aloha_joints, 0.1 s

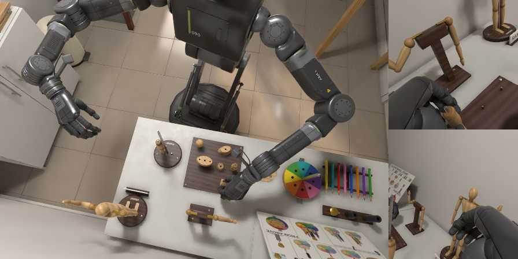R joints 73 54 -57 85 121 -57 -19, 536 -183 313, -6 56 -82, 68 62 38, 50, tips 15 14 125, 21 79 126, 4 80 125, -12 80 122, -27 82 109. L joints 45 64 -59 98 69 -40 32, 500 284 67, -3 -34 -94, -100 10 0, 15, tips 15 -32 124, 21 -62 125, 4 -62 125, -13 -59 122, -28 -61 110. Torso joints 322. Base. Camera 645 222 1033, -30 -14 -94, -43 90 0
[0.793, 1.112, -1.024, 1.713, 1.206, -0.706, 0.559, 0.16, 0.015, -0.032, 0.124, 0.021, -0.062, 0.125, 0.004, -0.062, 0.125, -0.013, -0.059, 0.122, -0.028, -0.061, 0.110, 1.270, 0.942, -0.999, 1.486, 2.113, -0.995, -0.340, 0.52, 0.015, 0.014, 0.125, 0.021, 0.079, 0.126, 0.004, 0.080, 0.125, -0.012, 0.080, 0.122, -0.027, 0.082, 0.109, 0.322, 0.000, 0.000, 0.000]

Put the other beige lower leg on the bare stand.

[0.798, 1.115, -1.021, 1.719, 1.208, -0.714, 0.562, 0.01, 0.015, -0.036, 0.123, 0.021, -0.060, 0.124, 0.004, -0.061, 0.124, -0.013, -0.057, 0.122, -0.028, -0.059, 0.110, 1.270, 0.942, -0.999, 1.486, 2.113, -0.995, -0.340, 0.52, 0.015, 0.014, 0.125, 0.021, 0.079, 0.126, 0.004, 0.080, 0.126, -0.012, 0.080, 0.122, -0.027, 0.082, 0.109, 0.322, 0.000, 0.000, 0.000]
